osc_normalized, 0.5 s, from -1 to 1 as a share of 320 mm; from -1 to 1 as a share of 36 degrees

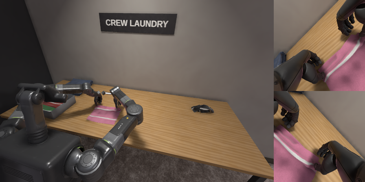R 683 -63 49, -7 -2 -100, 97 24 -7, 29, tips 15 25 124, 21 69 125, 4 69 125, -13 70 122, -28 71 109. L 665 117 48, -7 1 -100, -99 11 7, 29, tips 15 -25 124, 21 -69 125, 4 -69 125, -13 -70 122, -28 -71 109. Base. Camera -155 -466 733, 84 22 -50, 27 -96 2

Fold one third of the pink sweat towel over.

[0.011, 0.003, 0.019, -0.033, 0.135, 0.001, 0.25, 0.000, -0.012, 0.000, 0.000, 0.012, 0.000, 0.000, 0.012, 0.000, 0.000, 0.012, 0.000, 0.000, 0.012, 0.000, 0.012, -0.001, 0.018, 0.012, 0.143, -0.001, 0.26, 0.000, 0.013, 0.000, 0.000, -0.012, 0.000, 0.000, -0.013, 0.000, 0.000, -0.012, 0.000, 0.000, -0.012, 0.000, 0.000, 0.000, 0.000]
